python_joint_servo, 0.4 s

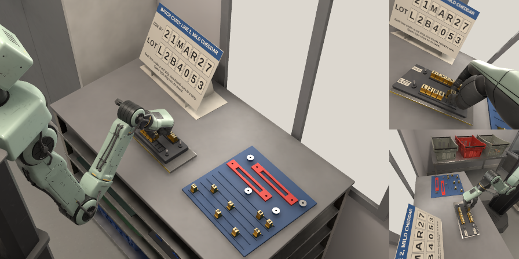R joints 13 6 127 -2 -95 19, 562 -89 879, 8 17 -98, 87 -50 -2, 1, tips 19 42 148, 21 70 150, 8 54 75, -14 51 68. Torso joints 587. Camera -517 -743 2249, 62 28 -73, 42 -91 0
arm.servo_j([0.233, 0.105, 2.209, -0.028, -1.662, 0.339])
arm.gripper.move(0.001)
arm.move_thumb(0.019, 0.042, 0.148)
arm.move_index(0.021, 0.070, 0.150)
arm.move_middle(0.008, 0.054, 0.075)
arm.move_ring(-0.014, 0.051, 0.068)
torso.move(0.587)

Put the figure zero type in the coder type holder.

arm.servo_j([0.227, 0.081, 2.210, -0.036, -1.626, 0.351])
arm.gripper.move(0.000)
arm.move_thumb(0.020, 0.052, 0.146)
arm.move_index(0.024, 0.059, 0.146)
arm.move_middle(0.008, 0.053, 0.076)
